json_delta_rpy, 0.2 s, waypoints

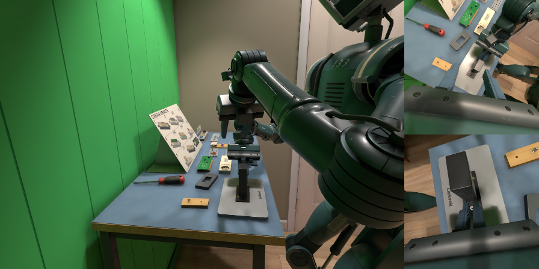R 369 27 45, -1 58 -82, 100 1 0, 7. L 391 120 234, 19 -54 -82, -94 -34 1, 51. Base. Camera 349 712 381, 22 -94 -25, -98 -21 -4

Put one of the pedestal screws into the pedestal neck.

{"right": {"position": {"x": 0.9, "y": -0.5, "z": -3.0}, "rotation": {"roll": 0.1, "pitch": 0.2, "yaw": -0.2}, "grip": 0.05}, "left": {"rotation": {"roll": 0.0, "pitch": -0.1, "yaw": -0.1}}, "base": {"forward": -0.3, "left": 0.2, "turn_left": 0.0}}
